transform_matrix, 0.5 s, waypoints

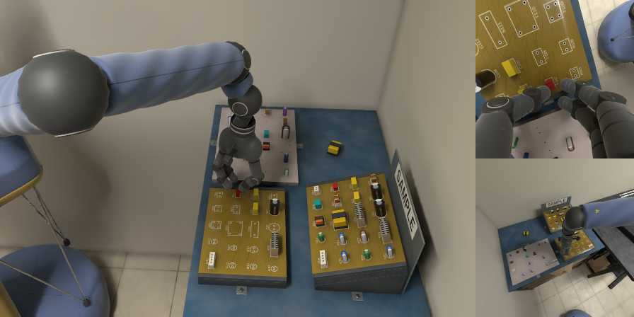R 447 -677 57, -3 6 -100, -25 97 7, 13, tips 0 -18 177, 15 17 179, -15 16 178. Base. Camera -195 -1270 928, 55 50 -67, 68 -73 0
matrix: -0.968 -0.250 -0.028 0.447 -0.251 0.966 0.062 -0.677 0.011 0.067 -0.998 0.057; gripper: 0.013; thumb: 0.000 -0.018 0.177; index: 0.015 0.017 0.179; middle: -0.015 0.016 0.178
base: 0.000 0.000 0.000

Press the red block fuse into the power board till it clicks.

matrix: -0.968 -0.250 -0.027 0.438 -0.251 0.965 0.079 -0.668 0.006 0.083 -0.996 0.051; index: 0.015 0.018 0.178; middle: -0.015 0.017 0.178
